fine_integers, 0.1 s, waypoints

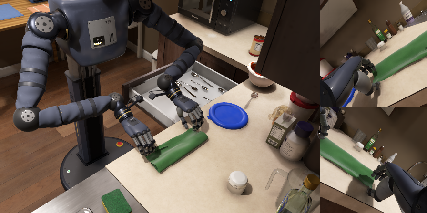R 527 -78 936, 50 0 -87, 87 1 50, 36, tips 15 23 124, 21 75 125, 4 73 125, -13 77 122, -28 78 110. L 540 145 937, 50 0 -86, -86 -2 -50, 38, tips 15 -22 124, 21 -74 126, 4 -76 125, -13 -76 122, -28 -78 110. Base. Camera 1074 -555 1741, -56 54 -63, 65 76 7
52729,-7793,93607,19142,19383,5185,3638,1520,2287,12375,2095,7537,12511,402,7314,12509,-1271,7660,12175,-2789,7814,10967,54029,14543,93650,-19446,19028,-5220,3836,1504,-2196,12368,2119,-7440,12569,382,-7624,12514,-1281,-7643,12187,-2804,-7802,10963,0,0,0

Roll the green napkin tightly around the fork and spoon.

52754,-7777,93310,19153,19398,5150,5054,1520,1101,12354,2072,7677,12479,402,7780,12503,-1312,7711,12209,-2724,7965,10954,53967,14623,93309,-19460,19050,-5183,5052,1504,-1196,12368,2122,-7693,12581,447,-7770,12580,-1231,-7830,12127,-2746,-8031,10887,-7,0,0
